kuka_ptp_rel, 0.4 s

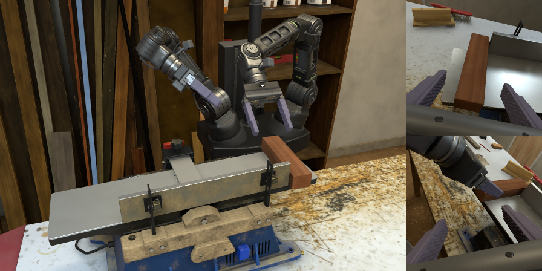R joints -22 -33 -35 107 14 73 77, 389 -299 317, 53 64 -55, 84 -31 46, 90. L joints -63 30 -3 90 114 -59 83, 518 -176 274, 83 -3 -56, -4 -100 0, 91. Torso joints 537. Camera 1299 -598 730, -84 24 -48, 28 96 -1

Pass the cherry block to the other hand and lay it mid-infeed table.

R: PTP_REL {A1 0.08, A2 -0.14, A3 0.06, A4 0.18, A5 -0.04, A6 -0.05, A7 -0.01}
L: PTP_REL {A1 3.34, A2 4.40, A3 -1.23, A4 -1.81, A5 -1.83, A6 4.69, A7 0.89}
L: GRIP(68.3)
